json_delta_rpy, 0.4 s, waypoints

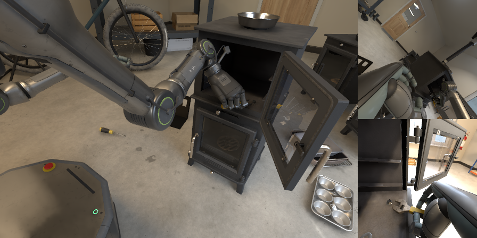R 725 -390 515, 39 -19 -90, -44 -90 0, 5, tips 21 38 128, 22 68 130, 8 54 75, -12 52 66, -26 50 60. L 580 72 602, 0 -100 0, -100 0 1, 19, tips 20 -30 128, 20 -82 130, 7 -51 88, -12 -48 78, -26 -47 71. Camera 55 -580 921, 66 46 -59, 59 -81 3

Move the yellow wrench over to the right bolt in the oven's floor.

{"right": {"position": {"x": 22.2, "y": -14.7, "z": -0.1}, "rotation": {"roll": 0.0, "pitch": 0.0, "yaw": 0.1}, "grip": 0.00, "thumb": {"thumb_x": 2.7, "thumb_y": 22.8, "thumb_z": -12.2}, "index": {"index_x": 4.9, "index_y": -22.0, "index_z": -15.2}, "middle": {"middle_x": 0.0, "middle_y": -0.2, "middle_z": -0.9}, "ring": {"ring_x": 0.2, "ring_y": -0.5, "ring_z": -0.9}, "little": {"little_x": 0.7, "little_y": -0.6, "little_z": 0.4}}, "left": {"position": {"x": 0.1, "y": 0.2, "z": 0.0}, "rotation": {"roll": 0.1, "pitch": -0.1, "yaw": -0.1}, "thumb": {"thumb_x": -0.1, "thumb_y": 0.1, "thumb_z": 0.0}, "index": {"index_x": -0.3, "index_y": 0.2, "index_z": -0.2}, "middle": {"middle_x": 0.0, "middle_y": -0.2, "middle_z": -1.2}, "ring": {"ring_x": -0.1, "ring_y": 0.2, "ring_z": -0.7}, "little": {"little_x": 0.2, "little_y": 0.1, "little_z": -0.7}}}
